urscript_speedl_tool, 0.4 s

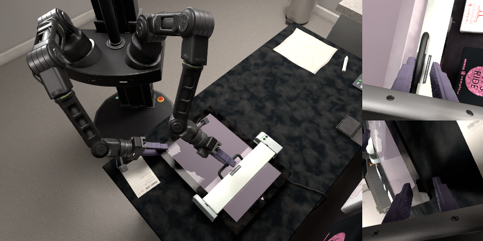R -77 971 460, 85 48 19, -47 87 -11, 38. L 189 925 382, 76 53 -37, 38 -83 -41, 29. Camera 1006, 0 85 53, 100 0 0

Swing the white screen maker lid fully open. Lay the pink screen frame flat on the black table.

speedl(in_tool([0.000, -0.001, 0.001, 0.00, 0.00, 0.00]), a=5) # right
rq_move(187) # right
speedl(in_tool([0.004, 0.071, -0.016, 0.08, 0.00, 0.02]), a=5) # left
rq_move(189) # left
